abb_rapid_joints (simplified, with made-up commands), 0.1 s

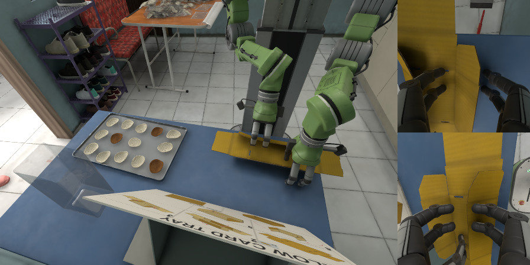R joints -25 -35 56 82 141 100 -3, 441 -66 35, 36 1 -93, -93 6 -36, 28, tips 18 -23 130, 18 21 129, -18 21 129, -18 -23 131. L joints -19 6 36 58 136 126 -25, 510 46 14, -2 0 -100, 100 1 -2, 69, tips 18 42 145, 18 -43 145, -18 -43 145, -18 43 145. Torso joints 711. Base. Camera 901 -126 555, -65 -21 -73, -26 96 -5
T_ROB_R: MoveAbsJ [-25.1,-35.4,55.9,82.4,140.9,100.4,-3.0], v10, fine, tool0;
T_ROB_R: g_MoveTo 27.9;
T_ROB_R: Set_thumb [18.4,-23.0,130.2];
T_ROB_R: Set_index [18.4,20.9,128.8];
T_ROB_R: Set_middle [-18.4,20.9,129.1];
T_ROB_R: Set_ring [-18.4,-23.2,130.6];
T_ROB_L: MoveAbsJ [-19.0,6.2,35.7,57.8,136.3,125.8,-24.6], v10, fine, tool0;
T_ROB_L: g_MoveTo 69.3;
T_ROB_L: Set_thumb [18.4,42.5,145.2];
T_ROB_L: Set_index [18.4,-42.8,145.2];
T_ROB_L: Set_middle [-18.4,-42.5,145.3];
T_ROB_L: Set_ring [-18.4,43.2,145.3];
Set_torso [710.8];
Set_base [0.0,0.0,0.0];

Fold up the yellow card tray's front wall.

T_ROB_R: MoveAbsJ [-24.8,-37.0,59.9,82.7,138.9,107.8,-7.7], v200, fine, tool0;
T_ROB_R: g_MoveTo 31.8;
T_ROB_R: Set_thumb [18.4,-22.6,130.9];
T_ROB_R: Set_index [18.4,24.7,132.5];
T_ROB_R: Set_middle [-18.4,24.3,131.7];
T_ROB_R: Set_ring [-18.4,-23.2,130.5];
T_ROB_L: MoveAbsJ [-19.3,5.1,33.8,59.3,138.0,121.8,-21.9], v100, fine, tool0;
T_ROB_L: g_MoveTo 66.7;
T_ROB_L: Set_thumb [18.3,42.3,145.2];
T_ROB_L: Set_index [18.4,-39.9,147.0];
T_ROB_L: Set_middle [-18.4,-36.7,147.0];
T_ROB_L: Set_ring [-18.4,43.5,145.8];
Set_torso [709.5];
